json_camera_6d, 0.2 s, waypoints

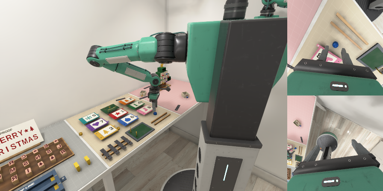R 724 -358 937, 6 90 43, 98 4 -20, 110. L 80 86 1066, 5 90 43, -29 42 -86, 44. Base. Camera 1366, -6 -90 -43
{"right": {"position": [0.724, -0.358, 0.937], "rotation": [0.200, -0.431, 0.880, 0.978, 0.037, -0.204], "gripper": 0.110}, "left": {"position": [0.080, 0.086, 1.066], "rotation": [0.955, 0.080, -0.284, -0.290, 0.425, -0.857], "gripper": 0.044}, "base": [0.000, 0.000, 0.000]}

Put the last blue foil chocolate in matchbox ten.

{"right": {"position": [0.724, -0.358, 0.937], "rotation": [0.200, -0.431, 0.880, 0.978, 0.037, -0.204], "gripper": 0.110}, "left": {"position": [0.081, 0.103, 1.073], "rotation": [0.955, 0.082, -0.284, -0.292, 0.423, -0.858], "gripper": 0.044}, "base": [0.000, 0.000, 0.000]}
